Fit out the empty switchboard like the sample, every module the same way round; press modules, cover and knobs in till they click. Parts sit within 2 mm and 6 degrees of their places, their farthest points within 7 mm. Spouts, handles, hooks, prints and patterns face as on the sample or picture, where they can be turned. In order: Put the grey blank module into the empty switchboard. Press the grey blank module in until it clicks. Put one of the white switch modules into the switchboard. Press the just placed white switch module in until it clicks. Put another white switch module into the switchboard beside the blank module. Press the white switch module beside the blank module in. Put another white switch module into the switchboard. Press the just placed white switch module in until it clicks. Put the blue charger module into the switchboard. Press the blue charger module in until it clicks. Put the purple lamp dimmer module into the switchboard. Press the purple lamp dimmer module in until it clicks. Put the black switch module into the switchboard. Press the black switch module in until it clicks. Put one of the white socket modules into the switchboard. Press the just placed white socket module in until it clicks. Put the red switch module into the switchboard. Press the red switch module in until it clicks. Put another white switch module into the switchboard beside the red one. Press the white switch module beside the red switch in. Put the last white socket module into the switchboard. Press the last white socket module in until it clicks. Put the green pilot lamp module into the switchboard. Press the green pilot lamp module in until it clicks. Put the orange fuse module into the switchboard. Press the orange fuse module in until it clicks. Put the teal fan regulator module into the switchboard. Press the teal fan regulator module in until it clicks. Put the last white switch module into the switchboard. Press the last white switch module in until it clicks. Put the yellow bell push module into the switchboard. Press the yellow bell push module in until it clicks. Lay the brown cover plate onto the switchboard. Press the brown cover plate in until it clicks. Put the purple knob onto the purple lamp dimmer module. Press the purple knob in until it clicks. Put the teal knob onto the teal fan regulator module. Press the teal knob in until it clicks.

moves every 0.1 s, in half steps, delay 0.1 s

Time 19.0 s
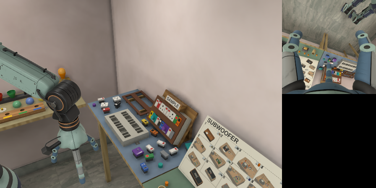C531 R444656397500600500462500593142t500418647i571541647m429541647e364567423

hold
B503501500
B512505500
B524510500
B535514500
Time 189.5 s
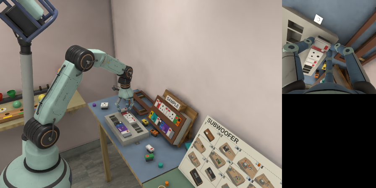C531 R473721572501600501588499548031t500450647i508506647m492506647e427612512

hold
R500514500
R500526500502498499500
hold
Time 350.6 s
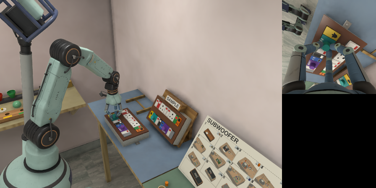C531 R456719553503600501588497548016t500474646i509506647m491506646e417600498

Rt500479498i505502499m497502501
Rt500494500i502501501m499501501
Rt500504502i499500501m501500500
Rt500508502
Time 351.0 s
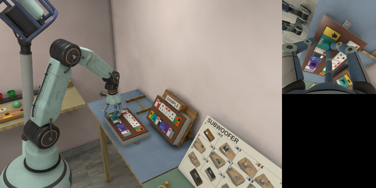C531 R456719553503600501588497548034t500452644i513506646m488506647e417600498

hold
hold
Ri499500500
hold
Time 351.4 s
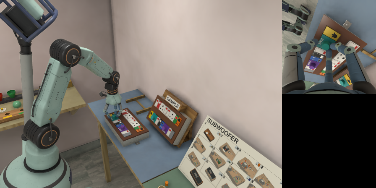C531 R456719553503600501588497548027t500460646i511506647m489506647e417600498

hold
R501490502
R501482502499500503500
R497478499
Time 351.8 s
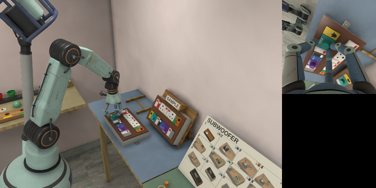C531 R457718554503600501587497548027t500460646i510506647m490506647e416599498

R493480494499500503500
R486490491
R483502490501500502500
R486508493
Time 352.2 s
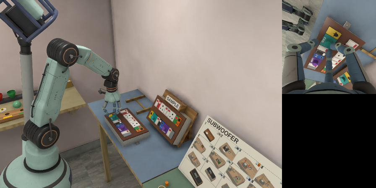C531 R454715552501600500588499548027t500460646i510506647m490506647e415598496

R494512496
R497518499498500501500
R500524500
R500530500
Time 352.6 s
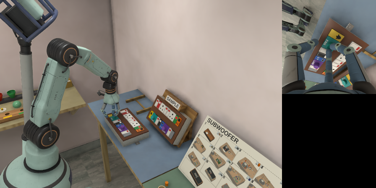C531 R453717552500600500588500548025t500460646i509505646m491505646e415598496

R499536498i503502502m497503502
R497536497499500503500i505504505m496506505
R497530497i504506505m498507505
R497504497i503506505m501508504
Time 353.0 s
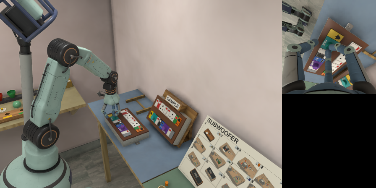C531 R453718552501600501588498548023t500460646i508504644m491503644e415598497

R497482497i503507505m501509504
R500480500
R500488500i500497499m498496500
Ri499496498m498494499
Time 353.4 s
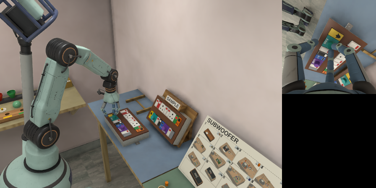C531 R453715551500600500588500548029t500460646i511509649m491511648e414598495

hold
R500496500t500509500i512506499m487506499
R500478500t500497500i527515499m472516499
R497456499t500483500i536520500m464521500
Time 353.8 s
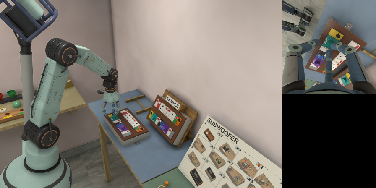C531 R453713551500600500588500548039t500464646i520512647m480512647e413597494

R490434496t500472500i535520500m465520500
R481422490
R472420483
R467426481t500497500
